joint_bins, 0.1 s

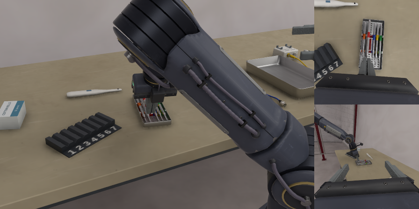R joints 0 -5 -1 135 91 50 31, 382 -57 1091, 50 85 -13, 85 -46 25, 110. L joints 54 30 57 106 120 -45 22, 510 299 895, 39 -5 -92, -14 -99 0, 1. Torso joints 444. Camera -274 605 1349, 82 -34 -46, -37 -93 3

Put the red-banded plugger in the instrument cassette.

128 128 128 128 128 128 128 255 126 128 126 130 126 130 132 1 128
